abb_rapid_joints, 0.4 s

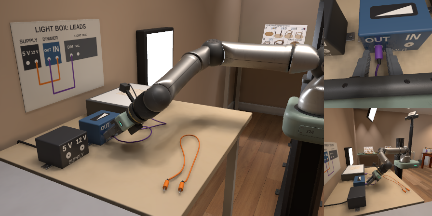R joints 89 86 76 89 -137 81 -80, 430 -596 843, 0 -77 -64, -100 0 0, 28. Torso joints 504. Base. Camera 1092 -58 1220, -83 -44 -33, -47 88 0
MoveAbsJ [89.3,86.3,75.9,89.2,-137.4,80.5,-79.6], vmax, fine, tool0;
g_MoveTo 28.4;
Set_torso [504.2];
Set_base [0.0,0.0,0.0];

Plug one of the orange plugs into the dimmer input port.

MoveAbsJ [96.2,83.6,77.2,102.6,-139.8,72.0,-85.8], vmax, fine, tool0;
Set_base [-0.1,0.0,0.0];
